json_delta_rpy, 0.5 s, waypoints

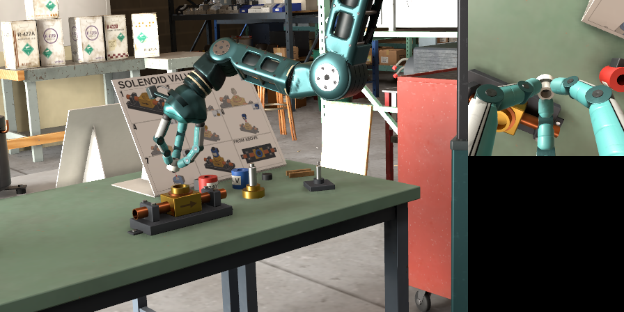R 533 -4 113, 30 0 -95, -53 -83 -16, 14, tips 0 -15 152, 13 8 153, -13 8 153. Base. Camera -307 1404 444, 44 -88 -20, -90 -44 -5

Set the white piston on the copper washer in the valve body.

{"arm": {"position": {"x": -39.7, "y": 60.0, "z": 8.7}, "rotation": {"roll": -0.5, "pitch": 10.7, "yaw": 8.3}, "grip": 0.00, "thumb": {"thumb_x": 0.0, "thumb_y": 7.6, "thumb_z": -3.0}, "index": {"index_x": -11.0, "index_y": -6.0, "index_z": -6.0}, "middle": {"middle_x": 11.0, "middle_y": -7.0, "middle_z": -6.0}}}
